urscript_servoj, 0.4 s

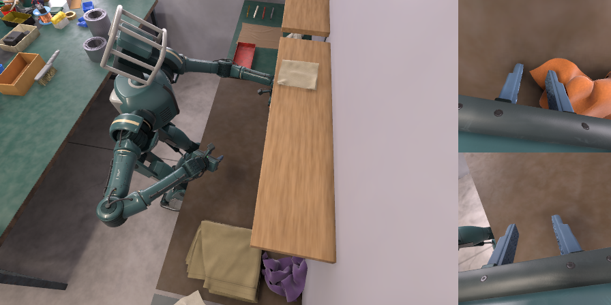R joints 113 83 -115 132 115 -41 -33, 371 -172 961, 26 72 -64, 94 -34 0, 50. L joints 68 27 -58 48 60 -91 5, 614 302 793, 2 3 -100, 17 99 3, 34. Torso joints 325. Base. Camera 531 -738 1929, -9 52 -85, 99 17 0
servoj([1.9666, 1.4471, -2.0077, 2.3118, 2.0111, -0.7140, -0.5815]) # right
rq_move(139) # right
servoj([1.1817, 0.4779, -1.0193, 0.8396, 1.0449, -1.5861, 0.0872]) # left
rq_move(176) # left
set_torso([0.325])
set_base([0.000, 0.000, 0.0000])

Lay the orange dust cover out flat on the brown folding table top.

servoj([1.9663, 1.4439, -2.0076, 2.3097, 2.0117, -0.7134, -0.5806]) # right
servoj([1.1781, 0.4739, -1.0196, 0.8261, 1.0433, -1.5759, 0.0793]) # left
rq_move(183) # left
